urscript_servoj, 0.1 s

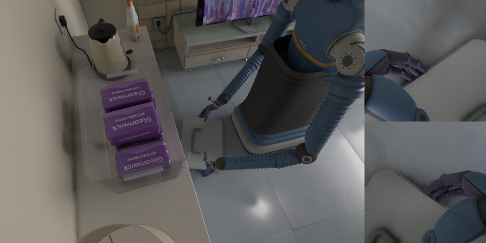R joints 2 20 -31 83 -17 -39 167, 508 -189 72, 68 49 -54, -1 -73 -68, 116, tips 15 -27 139, 23 111 142, 6 114 141, -11 114 137. L joints 23 23 -36 66 39 -40 92, 626 174 73, 9 -79 -60, -39 -59 71, 116, tips 15 27 139, 23 -111 142, 6 -115 141, -11 -114 137. Torso joints 168. Camera 978 763 1660, -16 -51 -84, -96 26 2
servoj([0.0373, 0.3456, -0.5355, 1.4411, -0.2943, -0.6738, 2.9117]) # right
rq_move(0) # right
set_thumb([0.015, -0.027, 0.139]) # right
set_index([0.023, 0.111, 0.142]) # right
set_middle([0.006, 0.114, 0.141]) # right
set_ring([-0.011, 0.114, 0.137]) # right
servoj([0.3988, 0.3956, -0.6308, 1.1544, 0.6835, -0.7042, 1.6072]) # left
rq_move(0) # left
set_thumb([0.015, 0.027, 0.139]) # left
set_index([0.023, -0.111, 0.142]) # left
set_middle([0.006, -0.115, 0.141]) # left
set_ring([-0.011, -0.114, 0.137]) # left
set_torso([0.168])

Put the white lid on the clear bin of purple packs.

servoj([0.0402, 0.3446, -0.5388, 1.4362, -0.2790, -0.6471, 2.9153]) # right
rq_move(16) # right
set_middle([0.005, 0.097, 0.144]) # right
set_ring([-0.012, 0.103, 0.139]) # right
servoj([0.4020, 0.3920, -0.6346, 1.1449, 0.7266, -0.7016, 1.5821]) # left
rq_move(17) # left
set_index([0.024, -0.109, 0.143]) # left
set_middle([0.005, -0.098, 0.144]) # left
set_ring([-0.011, -0.104, 0.139]) # left
